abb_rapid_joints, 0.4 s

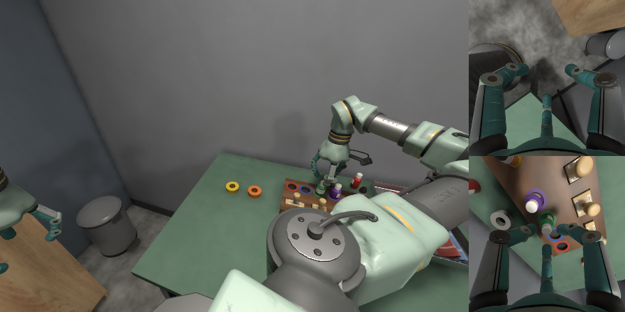R joints 84 135 -83 106 -122 113 72, 29 -661 106, -2 0 -100, 74 67 -2, 37, tips 0 -27 147, 23 13 147, -23 13 146. L joints 106 1 -93 76 -124 118 38, 532 -41 183, 16 13 -98, 98 6 17, 67, tips 0 41 146, 36 -21 147, -36 -21 146. Torso joints 259. Base. Head -60 34. Camera 67 -80 532, 41 -71 -57, -87 -50 0
T_ROB_R: MoveAbsJ [83.6,135.3,-82.6,105.6,-122.5,112.5,71.7], vmax, fine, tool0;
T_ROB_R: g_MoveTo 37.2;
T_ROB_R: Set_thumb [0.0,-26.7,147.0];
T_ROB_R: Set_index [22.9,13.5,146.7];
T_ROB_R: Set_middle [-23.0,13.2,146.2];
T_ROB_L: MoveAbsJ [105.9,0.6,-93.2,75.7,-124.5,118.1,38.4], vmax, fine, tool0;
T_ROB_L: g_MoveTo 66.7;
T_ROB_L: Set_thumb [0.0,41.2,146.3];
T_ROB_L: Set_index [35.7,-20.7,146.9];
T_ROB_L: Set_middle [-36.0,-20.6,146.3];
Set_torso [258.6];
Set_base [0.0,0.0,0.0];
Set_head [-60.3,34.4];

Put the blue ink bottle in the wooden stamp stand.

T_ROB_R: MoveAbsJ [82.3,135.9,-78.1,109.7,-121.3,116.0,70.2], vmax, fine, tool0;
T_ROB_R: g_MoveTo 37.3;
T_ROB_R: Set_index [23.0,13.6,146.6];
T_ROB_R: Set_middle [-23.0,13.4,146.2];
T_ROB_L: MoveAbsJ [105.8,0.6,-93.2,75.7,-124.6,118.0,38.5], vmax, fine, tool0;
T_ROB_L: g_MoveTo 67.0;
T_ROB_L: Set_thumb [0.0,41.9,146.3];
T_ROB_L: Set_index [35.8,-20.9,146.8];
T_ROB_L: Set_middle [-36.1,-20.8,146.3];
Set_torso [259.7];
Set_base [0.1,0.1,0.0];
